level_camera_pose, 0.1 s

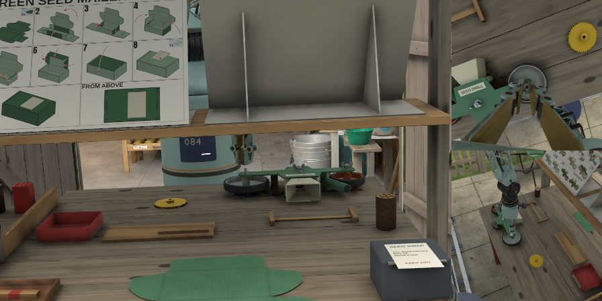R 30 399 1818, 0 100 0, -87 0 49, 15. Camera 1363, -1 21 98, 100 5 0
R507600704500600500413500549015

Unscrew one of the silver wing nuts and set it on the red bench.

R505599698500600500419500559001
